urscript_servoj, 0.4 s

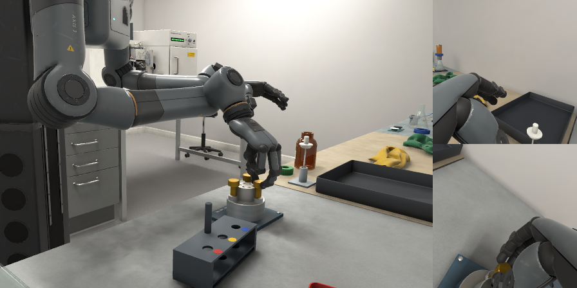R joints 2 28 -40 109 -14 -93 91, 471 -211 97, 0 0 -100, 66 -75 0, 14, tips 18 32 123, 25 61 123, 6 65 124, -13 40 65. L joints -12 34 -24 117 -1 -21 75, 541 153 215, 43 -64 -64, -90 -29 -32, 96, tips 17 13 122, 29 -106 123, 6 -107 125, -18 -107 121. Torso joints 773. Base. Camera 341 -972 337, 4 98 -21, 100 -3 4
servoj([0.0403, 0.4865, -0.7059, 1.9011, -0.2523, -1.6261, 1.5963]) # right
rq_move(217) # right
set_thumb([0.018, 0.032, 0.123]) # right
set_index([0.025, 0.061, 0.123]) # right
set_middle([0.006, 0.065, 0.124]) # right
set_ring([-0.013, 0.040, 0.065]) # right
servoj([-0.2013, 0.5872, -0.4266, 2.0435, -0.0230, -0.3707, 1.3117]) # left
rq_move(0) # left
set_thumb([0.017, 0.013, 0.122]) # left
set_index([0.029, -0.106, 0.123]) # left
set_middle([0.006, -0.107, 0.125]) # left
set_ring([-0.018, -0.107, 0.121]) # left
set_torso([0.773])
set_base([0.000, 0.000, 0.0000])

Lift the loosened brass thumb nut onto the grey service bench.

servoj([0.0064, 0.9368, -0.7511, 2.0718, 0.0978, -0.9682, 1.0254]) # right
rq_move(255) # right
set_thumb([0.021, 0.065, 0.107]) # right
set_index([0.024, 0.047, 0.118]) # right
set_middle([0.006, 0.047, 0.116]) # right
set_ring([-0.013, 0.040, 0.061]) # right
servoj([-0.1963, 0.5869, -0.4278, 2.0420, -0.0220, -0.3755, 1.3124]) # left
set_torso([0.772])
set_base([0.000, 0.000, 0.0001])
